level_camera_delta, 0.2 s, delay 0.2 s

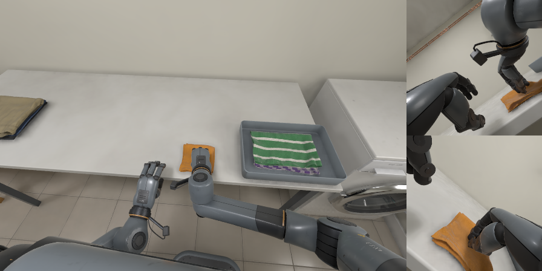R -22 642 376, 1 92 38, 0 -38 92, 0, tips 17 40 124, 24 52 125, 6 51 125, -13 51 121. L -157 600 295, 12 55 82, -6 83 -55, 46, tips 17 -16 123, 26 -78 125, 6 -78 125, -15 -78 121. Base. Head 9 52. Camera 1466, 0 78 62, 100 0 0

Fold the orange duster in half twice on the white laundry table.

R500504500499500500500t501513495i499492497m500494498r500496500 L500500500500500500499t500500500i500500500m500500500r500500500 B500500500
